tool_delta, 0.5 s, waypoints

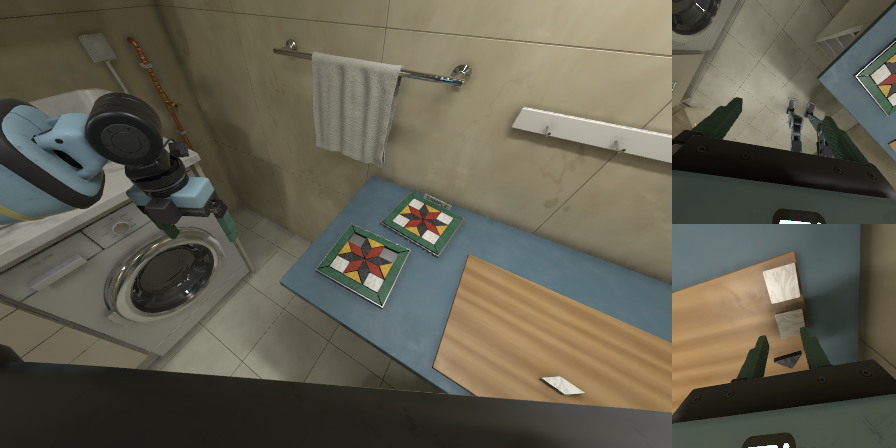R 764 511 25, 0 100 1, 81 0 -59, 45. L -264 342 279, 0 100 0, 100 0 -6, 110. Base. Camera 1353, 0 75 66, 100 0 0

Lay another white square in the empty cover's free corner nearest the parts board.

R503513505500500501500 L500500500 B500500500
